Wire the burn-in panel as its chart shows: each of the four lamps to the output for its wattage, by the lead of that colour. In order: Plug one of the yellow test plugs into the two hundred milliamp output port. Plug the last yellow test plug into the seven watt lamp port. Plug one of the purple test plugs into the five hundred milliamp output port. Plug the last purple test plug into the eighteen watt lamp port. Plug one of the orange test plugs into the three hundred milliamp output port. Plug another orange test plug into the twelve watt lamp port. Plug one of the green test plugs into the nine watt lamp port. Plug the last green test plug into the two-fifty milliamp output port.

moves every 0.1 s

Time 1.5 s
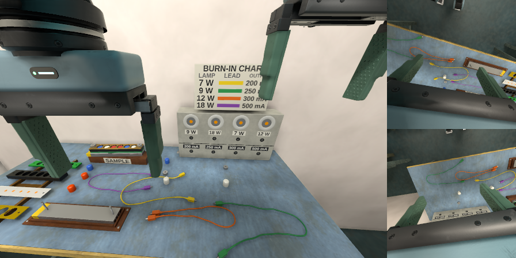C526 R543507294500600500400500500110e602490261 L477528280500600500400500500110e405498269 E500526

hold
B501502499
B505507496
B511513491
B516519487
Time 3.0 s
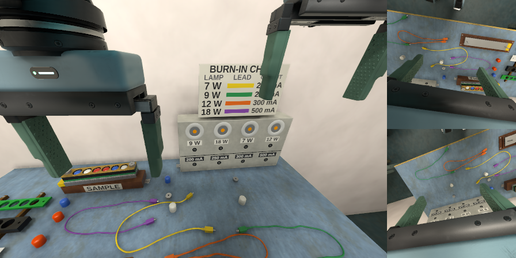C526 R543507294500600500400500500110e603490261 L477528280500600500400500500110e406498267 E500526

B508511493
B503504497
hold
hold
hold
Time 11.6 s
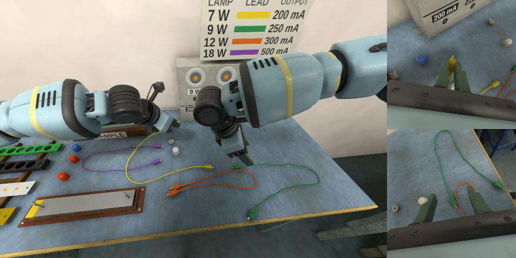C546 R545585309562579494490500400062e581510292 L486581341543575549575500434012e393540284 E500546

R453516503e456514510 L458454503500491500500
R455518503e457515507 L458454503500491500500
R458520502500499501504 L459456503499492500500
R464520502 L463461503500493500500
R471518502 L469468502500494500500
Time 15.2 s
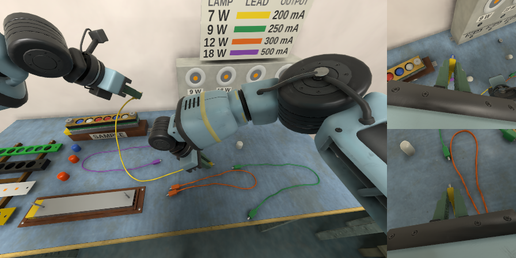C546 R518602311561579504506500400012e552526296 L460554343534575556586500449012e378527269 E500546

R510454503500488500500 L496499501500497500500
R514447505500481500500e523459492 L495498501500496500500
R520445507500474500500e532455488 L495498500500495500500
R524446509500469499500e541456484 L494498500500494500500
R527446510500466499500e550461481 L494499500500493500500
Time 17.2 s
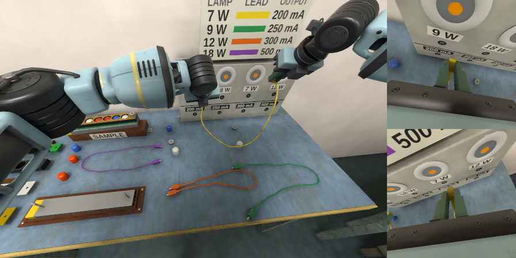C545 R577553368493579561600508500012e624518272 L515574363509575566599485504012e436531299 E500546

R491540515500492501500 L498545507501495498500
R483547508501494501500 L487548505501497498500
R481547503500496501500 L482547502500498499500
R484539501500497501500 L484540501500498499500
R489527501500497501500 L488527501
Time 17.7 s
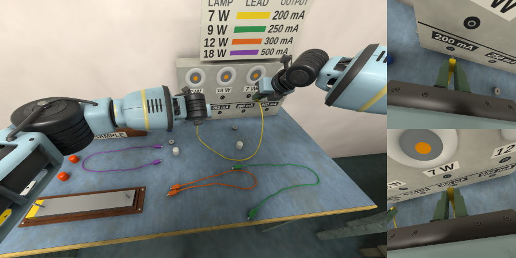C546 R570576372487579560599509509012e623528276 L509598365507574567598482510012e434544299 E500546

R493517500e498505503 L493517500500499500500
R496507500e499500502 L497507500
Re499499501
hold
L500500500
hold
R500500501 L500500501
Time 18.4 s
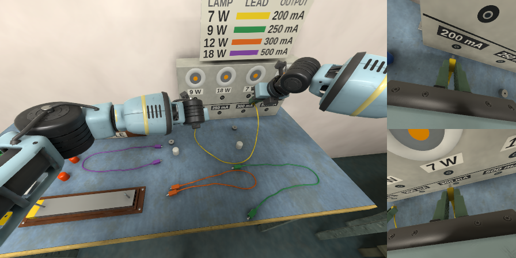C546 R569579372486579560599510510012e622529277 L507601365506574567598482510012e433547298 E500546

R500500503 L500500502
R500500505 L501500504
R500500507 L501500506
R500500509 L501499508
R500500511 L500500509
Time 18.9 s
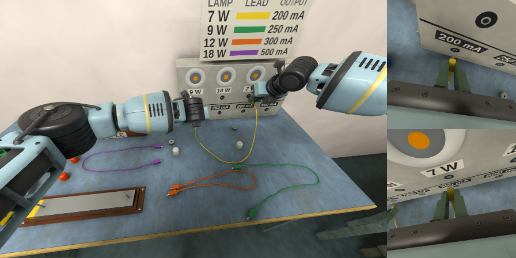C546 R569579375486579560599510510012e620530279 L508601368506574567598482510012e435547299 E500546

R500500511501500500500 L499500510501501500500
R500501511 L498500511
R499501511501500500500 L497500511501500500500
R499500512502500500500 L496500513502499500500
R499501515 L495501515
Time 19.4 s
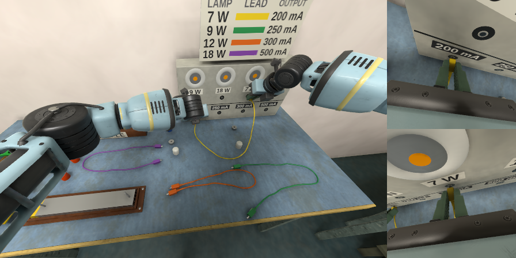C545 R568579380486578561599510511012e617531282 L507601373507573567598482509012e436548299 E500546

R499502515503501500500 L494501516
R499502513 L494501514502499501500
R500502514 L494501515
hold
hold
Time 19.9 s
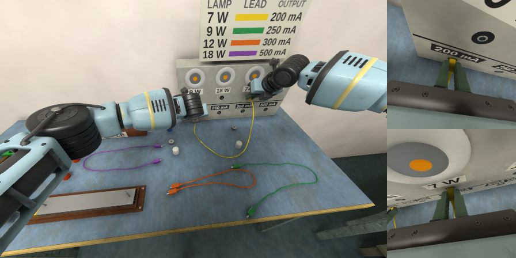C545 R568579382486578561599509510012e615531284 L507601375507574567598482509012e437548300 E500546

R500501509502500500500 L496501509502499500500
R500501504501500500500 L498500504501499500500
R500501501 L499500501e499495501
R500501500500500500500e501496499 L500500499500499500500
R500501500
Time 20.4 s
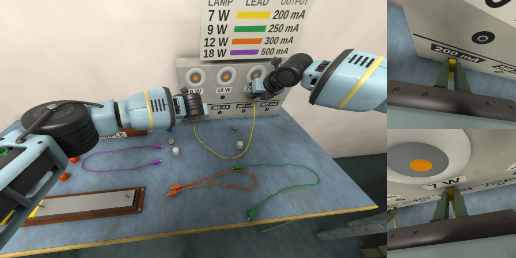C546 R568578380486578560599509510012e616530282 L508600373507574567598482509012e436546299 E500546

hold
hold
R500501500500500500510 L500500499500500500510
hold
hold
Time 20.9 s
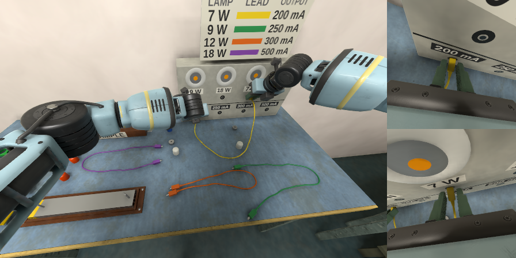C546 R568579380486579560599509510022e616529282 L508600372507574567598482509022e436546299 E500546

hold
R500499499
R500497496 L500497496
R501493492500500500505 L501492491500500500506
R502486484 L502484482
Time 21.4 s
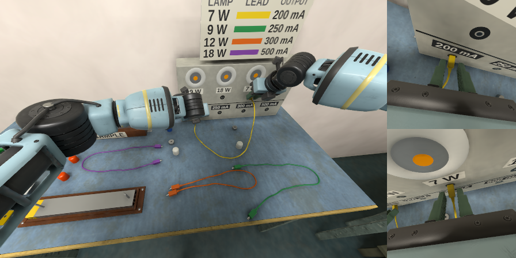C546 R569576377486579560599509510027e618529280 L508598370507574567598482510028e435545299 E500546

R503481475500500500514 L503477473500500500513
R504480465 L505469464
R505481458500500500509 L505465460500500500509
R505487458 L505466461
R504493463499500500503e518496478 L504471467500500500503
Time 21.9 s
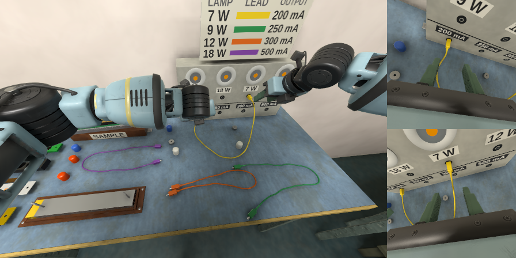C545 R571568358486578561599510510049e629526269 L510581351508574567598481509050e430537299 E500546

R503497474499500500500e511496485 L503479477
R502499483 L502487486
R501501492 L501495493
hold
hold
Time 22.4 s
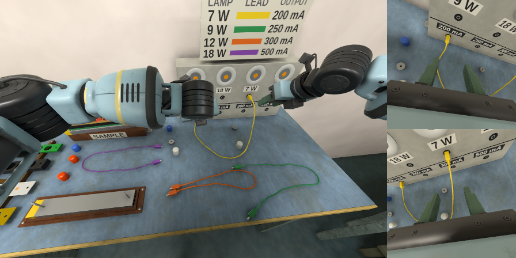C546 R571567352486579560599510510049e633525264 L510577345508574567598482509050e429533298 E500546

hold
hold
B500503503
B501509508
B501517514
B501523519
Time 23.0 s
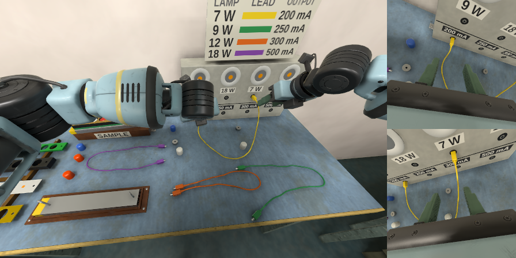C545 R571567352486579560599510510049e632525264 L510577345507574567598482509050e429533298 E500546

B502528523
B502532526
B502534528
B502535530
B502534529
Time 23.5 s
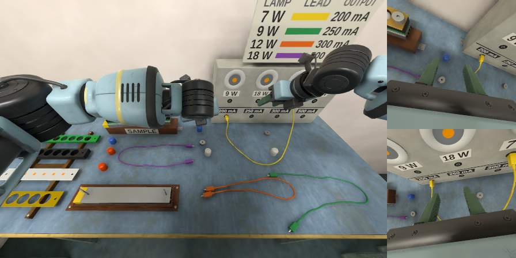C546 R571567352486579560599510510049e633525264 L510577345508574567598482509050e429533298 E500546

B502532527
B501528524
L501500500 B501524520
B501518515
B501512510
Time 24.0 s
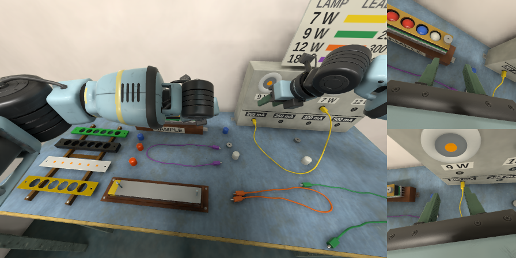C545 R572567352486579560599509510049e633525264 L511577345508574567598481509050e430533298 E500546

hold
hold
hold
R497502498499504500500 L499500496500503500500 B500501500
R491504497498509499500 L494501492500506501500
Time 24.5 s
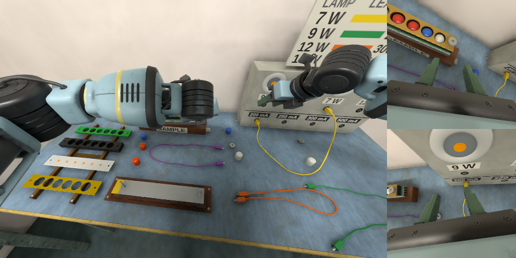C545 R571568352487579560599510508049e632525264 L510577345509574567598482508050e428533298 E500546

R483508494497516499500 L489501484499511502500
R478511490496524499500 L487501476499517503500
R472515486494532499500 L484501469499522503500
R466517485493538499500e449489542 L480503464499526504500
R464520484494540500500e441491541 L476503463500527504500
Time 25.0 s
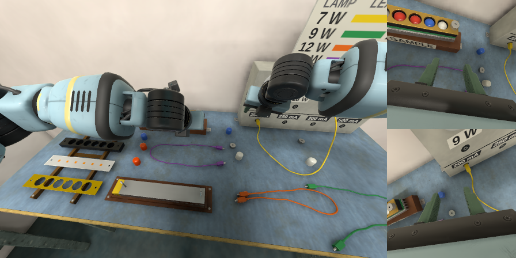C546 R558574346516584552592507460049e616521280 L503578331526575560596487475050e411533293 E500546

R466521484496541499500e441499536 L474503465501528504500
R470523485498541497500e439508532 L471504468503528504500
R472524486501541494500e437513527 L468504471504528503500
R472528485502539491500e433509520 L464505474504528502500
R472529485502536490500e429503513 L463504477505527501500
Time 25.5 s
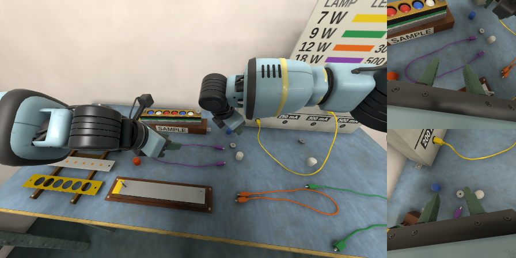C546 R542586338552582524540501409049e582523296 L486579314549574545571495430050e383533276 E500546

R475526487501530491500e437507508 L467504480505524500500
R478523488501523494500e450509503 L473503484504520500500
R484520491500515497500e468512501 L481503489502514500500
R489512495500508499500e482509500 L489501494502509500500
R495506497 L495501498501505500500
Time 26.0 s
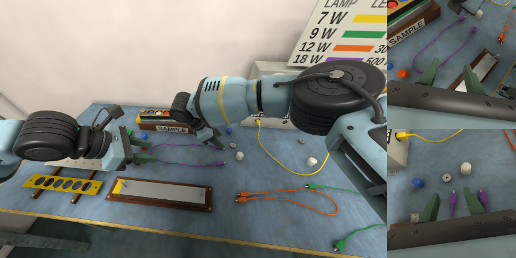C546 R532598333566575502503500400049e559528298 L474580307562571532546500411050e368535258 E500546

hold
L500501500
hold
hold
hold
R500502501500500500489
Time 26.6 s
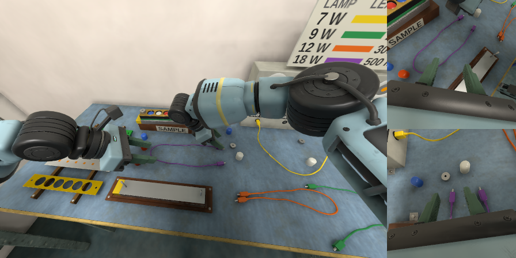C546 R531598332566575502503500400049e559529298 L473581307563571532545500411050e368536257 E500546

R500505501
R500510501
R500513502500501500500
R501516502
R500518501
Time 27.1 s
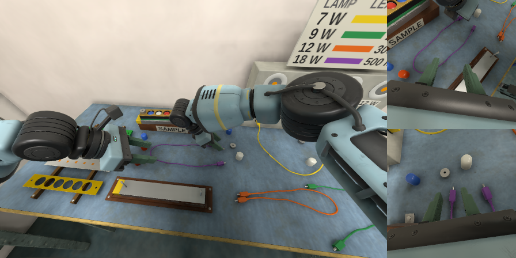C546 R532605333566575502502500400038e557533298 L473581307563571532545500411050e368536257 E500546

R500517500
R500513501
R500509500
R500505500
R500502500
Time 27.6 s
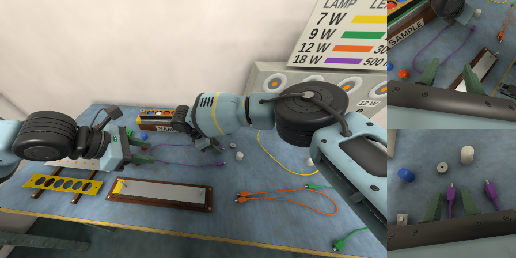C545 R531610334566575502502500400038e556537298 L473581307563571532545500411050e368536257 E500546

R500502500500500500462
hold
hold
hold
hold
hold
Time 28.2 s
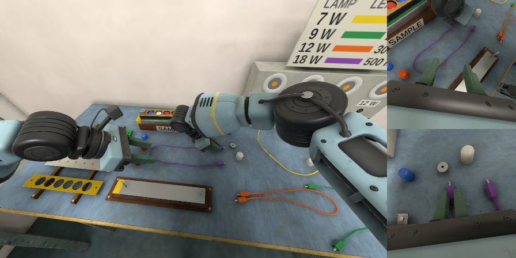C545 R531610334566575502503501400012e556537298 L473581307563571532545500411050e368536257 E500546

R501498499 L505501501500501500500
R501493500 L513501502500502500503
R502484501e503488500 L525503504500504500500
R504476502e506481499 L536505505500506500506
R509469506e511478499 L547507506500507500500e535498542
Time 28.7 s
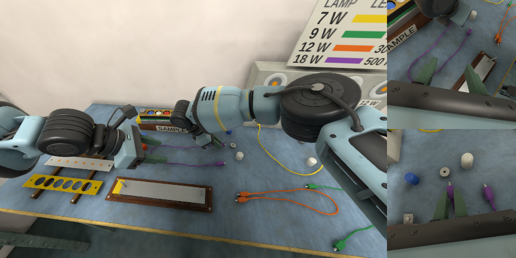C546 R532603334566575502503500400012e558532298 L483582308565571528540500408057e375535267 E500546

R515464511499499500500e513477497 L555508507500508500504e544498546
R524464517499498500500 L557511508500509500500
R530465521500498500500 L557514508500510500503
R533465524500498500500 L556517508500509500500
R534466524500497500500 L553521507500508500500
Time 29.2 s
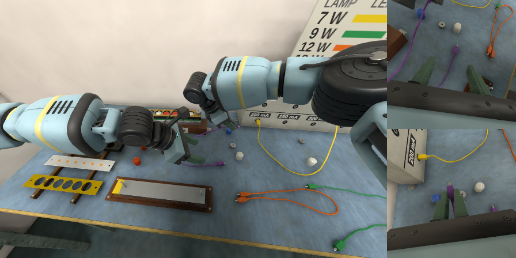C546 R545585343565576503505499400012e568521297 L513589312568572517524500403064e400538288 E500546

R531471521 L545522506500507500500
R526476518501498499500 L535520505501505500500
R517483512 L522515504e523507508
R510489507 L513511502500501499503
R505495503500500500500
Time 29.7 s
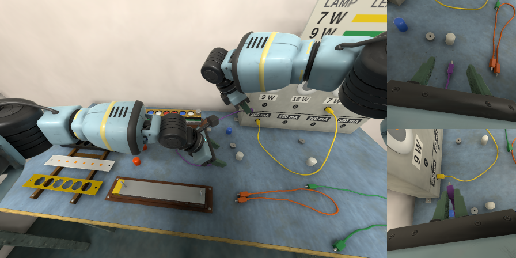C546 R557573351566575505508500400012e574516295 L530598314569571511516500401067e416543295 E500546

hold
L500500500
L500500500
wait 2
L500502500500501500460
L500505499
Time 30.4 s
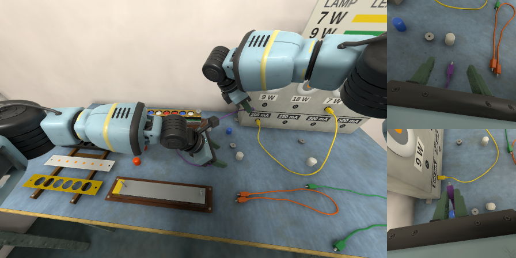C546 R557573351565575505508500400012e575516295 L530598314570571511516500401066e416544295 E500546

L501510498500501500500
L501513498500502500500
L501516498e504503501
Re498497499 L501518499500501500500e505499501
L500516500e505501501
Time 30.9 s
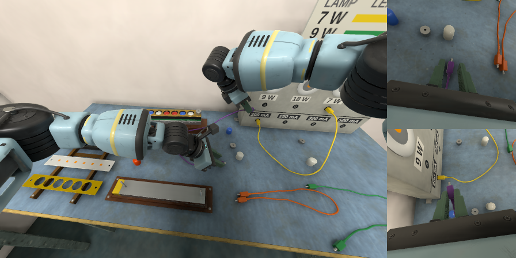C546 R557573351565575505508500400012e575515295 L530605313570571509513500401027e418546296 E500546

L500513500
L500510500
L500506500
hold
L500503500500500501473
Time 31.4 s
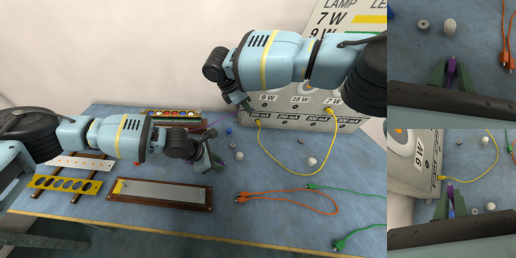C545 R557573351565575505508500400012e574515295 L530610313570571509513500401027e419548296 E500546

hold
hold
hold
hold
hold
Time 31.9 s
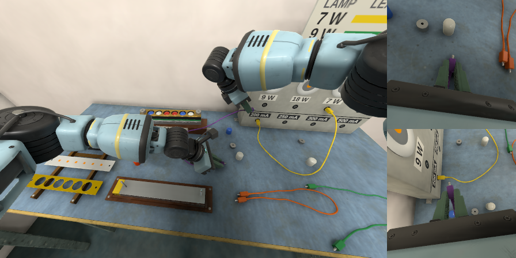C545 R557573351565575505508500400012e574515295 L530610313570571509513500401012e419548296 E500546

hold
hold
R501498501 L499497501
R502495502500499500500 L499489502500499500500
R504490502500497500500 L499474502500497500500
R506486501500494500500 L497463503500493500500
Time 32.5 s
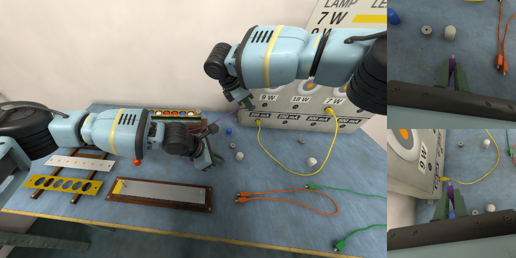C546 R559570352565575507511500401012e575514294 L530603313569571511516500401012e418545296 E500546

R508481501500487500500 L493453507500485500500
R509478502500480500500 L489448511500477500500
R509477502500474500500e531478484 L486447514501469500500
R509478502500470500500e535479481 L484449517500463500500
R510478502500468501500e540482478 L483449518500460499500
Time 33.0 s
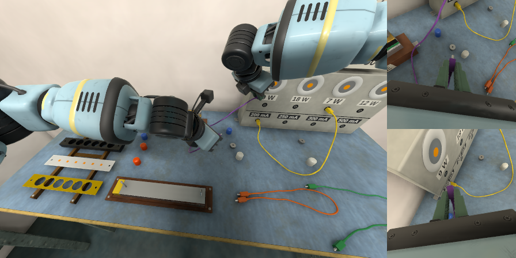C546 R563558353556575534553500415012e589504288 L523576321554571544563500422012e415532295 E500546

R510478503500466501500e546492477 L482448519500459499500
R510478503500466500500e549503477 L482449519500458500500
R509478502500466500500e547507476 L482450518500458500500
R508479502500469500500e541512479 L483456516500463500500
R507483502501474500500e533513482 L485464513500469500500
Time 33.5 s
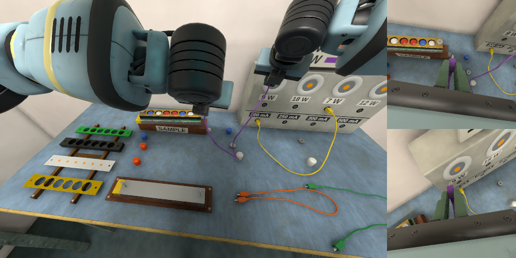C545 R567548354529576558589500455012e613505276 L514552329517571569597500477012e427514294 E500546

R505489502500482500500e522510487 L490475509499478500500
R503493502500489500500 L494484506499486501500
R501497501500495500500 L496492503
L499497501500498500500
hold
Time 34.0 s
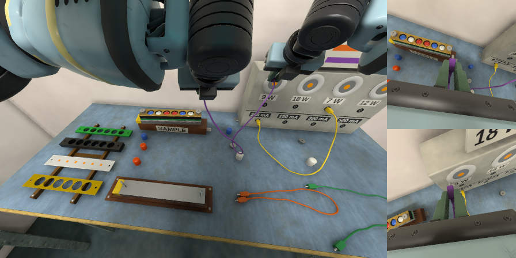C546 R569544354518575563596500473012e619507272 L511544332500571570600500500012e434508293 E500546

L500501500
R500500500
hold
B500499500
B500497499
